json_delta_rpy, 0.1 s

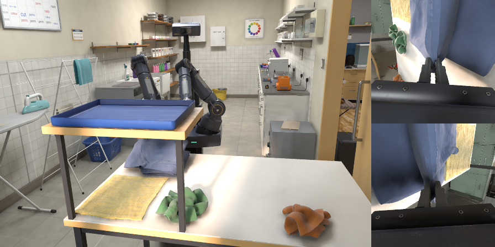R 511 -158 920, 77 0 -64, 64 0 77, 7. L 514 47 920, 76 -1 -64, -64 1 -76, 7. Base. Camera 1982 295 1415, -95 -15 -27, -15 99 -3

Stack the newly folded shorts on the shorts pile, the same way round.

{"right": {"position": {"x": -6.9, "y": 0.8, "z": -7.3}, "grip": 0.05}, "left": {"position": {"x": -7.2, "y": 0.4, "z": -7.6}, "grip": 0.05}}
